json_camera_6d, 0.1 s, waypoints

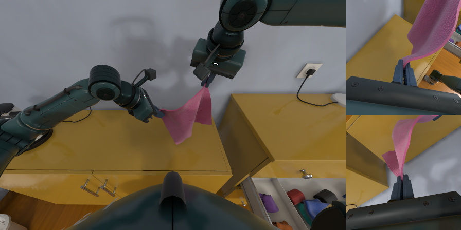R 105 -104 368, 1 32 95, -92 -36 13, 3. L -48 -6 428, 49 31 81, 44 71 -54, 4. Base. Head 0 43. Camera 797, 0 -73 -68
{"right": {"position": [0.105, -0.104, 0.368], "rotation": [-0.382, 0.876, -0.294, -0.924, -0.360, 0.131], "gripper": 0.003}, "left": {"position": [-0.048, -0.006, 0.428], "rotation": [0.750, -0.627, -0.212, 0.442, 0.713, -0.545], "gripper": 0.004}, "base": [0.000, 0.000, 0.000], "head": [-0.001, 0.752]}

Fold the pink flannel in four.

{"right": {"position": [0.106, -0.101, 0.370], "rotation": [-0.447, 0.843, -0.299, -0.894, -0.414, 0.170], "gripper": 0.000}, "left": {"position": [-0.054, -0.010, 0.426], "rotation": [0.787, -0.582, -0.205, 0.406, 0.739, -0.538], "gripper": 0.006}, "base": [0.000, 0.000, 0.000], "head": [0.015, 0.752]}
